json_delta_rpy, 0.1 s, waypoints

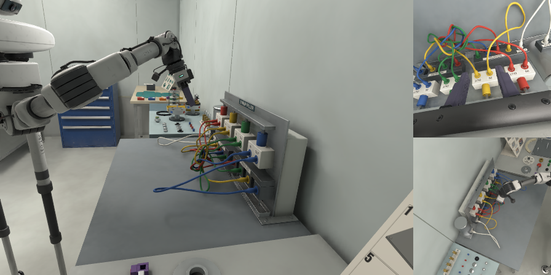R 760 203 1080, 40 13 -91, -34 94 -2, 48. Base. Camera 926 -680 1240, -10 94 -32, 99 13 5

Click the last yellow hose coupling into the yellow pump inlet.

{"arm": {"position": {"x": -5.8, "y": -2.5, "z": 3.8}, "rotation": {"roll": 0.3, "pitch": 0.1, "yaw": -0.1}}, "base": {"forward": 0.3, "left": 0.1, "turn_left": 0.0}}
